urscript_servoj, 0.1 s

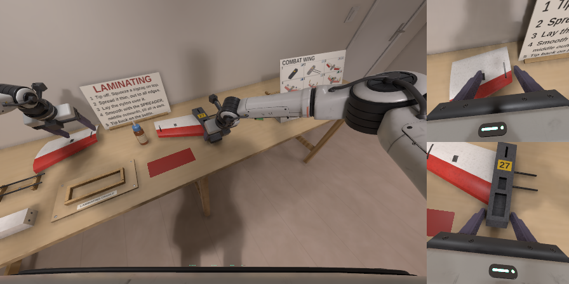R joints 92 12 -116 75 -104 44 -132, 620 -1 21, 43 21 -88, 44 -90 0, 74. L joints 95 61 -115 58 -88 50 -153, 605 598 60, 39 19 -90, 44 -90 0, 92. Torso joints 390. Base. Head 0 49. Camera 148 0 507, 66 0 -75, 0 -100 0
servoj([1.6111, 0.2014, -2.0315, 1.3087, -1.8116, 0.7682, -2.2982]) # right
rq_move(107) # right
servoj([1.6587, 1.0590, -2.0074, 1.0081, -1.5374, 0.8771, -2.6783]) # left
rq_move(72) # left
set_torso([0.390])
set_base([0.000, 0.000, 0.0000])
set_head([0.0009, 0.8490])

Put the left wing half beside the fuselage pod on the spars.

servoj([1.6400, 1.0407, -2.0625, 0.9924, -1.5041, 0.8152, -2.6796]) # left
set_head([-0.0014, 0.8481])
